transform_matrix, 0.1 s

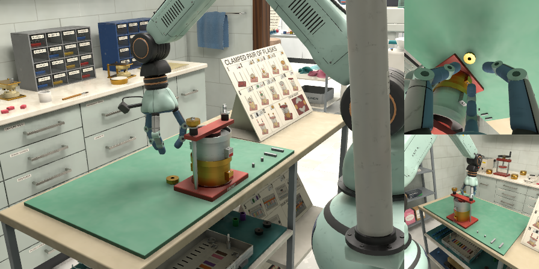R 479 58 111, -14 3 -99, 42 -90 -9, 45, tips 0 -30 147, 26 15 146, -26 15 146. Base. Camera -246 839 499, 58 -75 -32, -80 -60 -4
matrix: 0.897 0.421 -0.136 0.479 0.429 -0.903 0.033 0.058 -0.109 -0.087 -0.990 0.111; gripper: 0.045; thumb: 0.000 -0.030 0.147; index: 0.026 0.015 0.146; middle: -0.026 0.015 0.146
base: 0.000 0.000 0.000

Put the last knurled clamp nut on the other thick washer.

matrix: 0.809 0.572 -0.132 0.467 0.578 -0.816 0.004 0.059 -0.105 -0.080 -0.991 0.070; index: 0.026 0.015 0.147; middle: -0.027 0.015 0.147
